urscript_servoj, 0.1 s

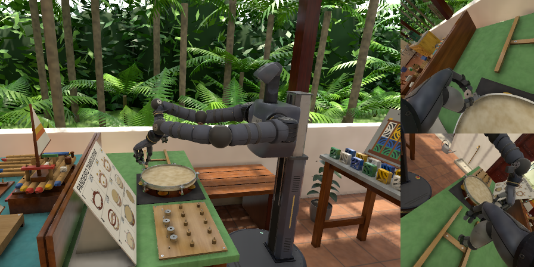R joints 72 33 -47 61 97 -103 -74, 596 -225 128, 0 0 -100, -20 98 0, 38, tips 15 20 124, 24 73 125, 6 73 125, -10 40 66, -22 39 59. L joints 90 18 -92 64 81 -52 16, 701 34 90, 0 0 -100, -84 54 0, 16, tips 14 -32 124, 24 -60 125, 6 -64 125, -10 -43 56, -22 -42 51. Torso joints 609. Base. Camera 652 1300 581, -17 -95 -26, -99 17 4
servoj([1.2595, 0.5776, -0.8163, 1.0682, 1.6946, -1.7962, -1.2886]) # right
rq_move(153) # right
set_thumb([0.015, 0.020, 0.124]) # right
set_index([0.024, 0.073, 0.125]) # right
set_middle([0.006, 0.073, 0.125]) # right
set_ring([-0.010, 0.040, 0.066]) # right
set_little([-0.022, 0.039, 0.059]) # right
servoj([1.5632, 0.3185, -1.6138, 1.1107, 1.4178, -0.9005, 0.2783]) # left
rq_move(214) # left
set_thumb([0.014, -0.032, 0.124]) # left
set_index([0.024, -0.060, 0.125]) # left
set_middle([0.006, -0.064, 0.125]) # left
set_ring([-0.010, -0.043, 0.056]) # left
set_little([-0.022, -0.042, 0.051]) # left
set_torso([0.609])
set_base([0.000, 0.000, 0.0000])

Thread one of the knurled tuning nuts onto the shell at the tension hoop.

servoj([1.2595, 0.5777, -0.8163, 1.0669, 1.6945, -1.7961, -1.2899]) # right
rq_move(154) # right
set_middle([0.006, 0.074, 0.125]) # right
set_ring([-0.010, 0.040, 0.067]) # right
set_little([-0.021, 0.039, 0.059]) # right
servoj([1.6112, 0.2859, -1.6945, 1.1638, 1.2307, -0.9698, 0.7421]) # left
rq_move(253) # left
set_thumb([0.015, -0.045, 0.120]) # left
set_index([0.023, -0.056, 0.123]) # left
set_middle([0.006, -0.056, 0.122]) # left
set_base([0.000, 0.000, -0.0002])
